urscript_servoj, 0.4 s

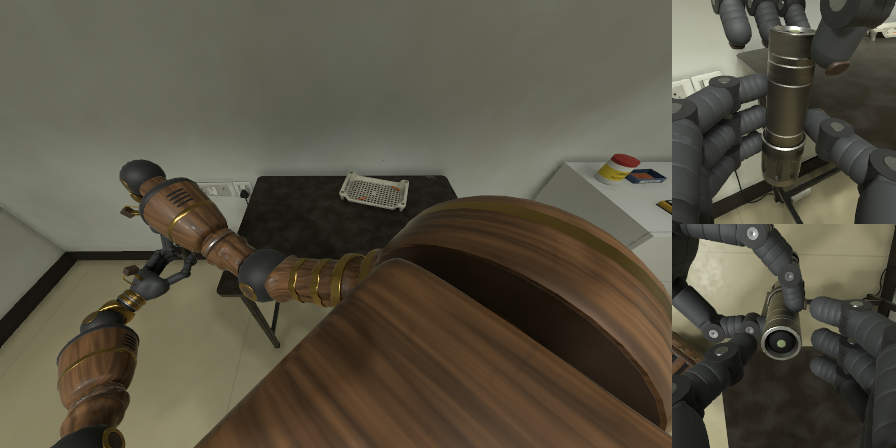R joints 53 -18 57 -8 -103 51, 714 -35 144, 13 10 -99, 77 -63 4, 37, tips 0 -28 145, 23 26 147, 0 26 147, -23 26 146. L joints 41 -3 33 92 -70 -25, 722 -21 85, 31 -95 -2, -94 -30 -15, 21, tips 0 21 144, 23 -18 146, 0 -18 146, -23 -20 146. Torso joints 683. Camera 106 -56 671, 47 -48 -74, -71 -70 0
servoj([0.9215, -0.3201, 0.9996, -0.1329, -1.7893, 0.8870]) # right
rq_move(181) # right
set_thumb([0.000, -0.028, 0.145]) # right
set_index([0.023, 0.026, 0.147]) # right
set_middle([0.000, 0.026, 0.147]) # right
set_ring([-0.023, 0.026, 0.146]) # right
servoj([0.7233, -0.0544, 0.5690, 1.6140, -1.2211, -0.4408]) # left
rq_move(212) # left
set_thumb([0.000, 0.021, 0.144]) # left
set_index([0.023, -0.018, 0.146]) # left
set_middle([0.000, -0.018, 0.146]) # left
set_ring([-0.023, -0.020, 0.146]) # left
set_torso([0.683])

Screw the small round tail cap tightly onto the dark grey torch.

servoj([0.9225, -0.3218, 0.9972, -0.1337, -1.7879, 0.8902]) # right
rq_move(209) # right
set_thumb([0.000, -0.020, 0.145]) # right
set_index([0.023, 0.019, 0.147]) # right
set_middle([0.000, 0.019, 0.147]) # right
set_ring([-0.023, 0.019, 0.147]) # right
servoj([0.7224, -0.0543, 0.5715, 1.6137, -1.2211, -0.4396]) # left
rq_move(242) # left
set_thumb([0.000, -0.010, 0.128]) # left
set_index([0.023, 0.000, 0.138]) # left
set_middle([0.000, 0.000, 0.139]) # left
set_ring([-0.023, -0.001, 0.139]) # left
